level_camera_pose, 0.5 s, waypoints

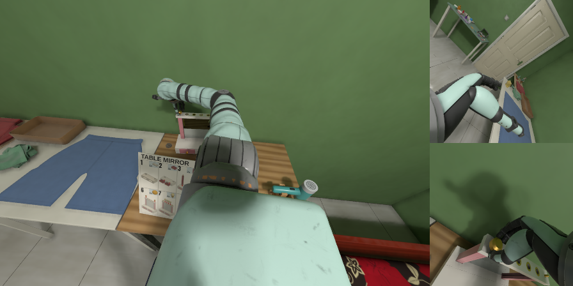R -181 466 712, 1 100 -1, 26 0 97, 29, tips 13 18 105, 18 60 106, 3 59 105. L -404 358 -122, -32 -1 95, 91 -29 30, 81, tips 13 10 103, 18 -89 104, 3 -89 105. Base. Head -80 45. Camera 721, 3 71 71, 100 -5 0
R455617428501600499526500597029t500500500i500500500m500500500 L399589219468499595591471530081t500500500i500500500m500500500 B500500500 E500500

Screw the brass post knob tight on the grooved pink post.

R455616428501600500425501566029i500501500m500501500 L399589219468499595591471531081
